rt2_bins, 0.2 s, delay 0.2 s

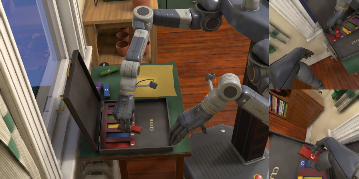R 575 73 81, -1 0 -100, 59 80 0, 21, tips 15 28 124, 23 64 125, 6 64 125, -10 42 56, -22 42 51. L 421 295 205, 0 0 -100, -98 18 0, 96, tips 15 12 123, 21 -106 124, 4 -106 125, -13 -107 122, -28 -104 102. Base. Camera 796 981 1092, -21 -73 -66, -94 32 -6

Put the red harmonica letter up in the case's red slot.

0 145 134 126 129 128 152 239 128 128 128 128 128 128 128 128 128 128 128 128 128 128 128 128 128 128 128 128 128 0 128 128 128 128 128 128 128 128 128 128 128 128 128 128 128 128 128 128
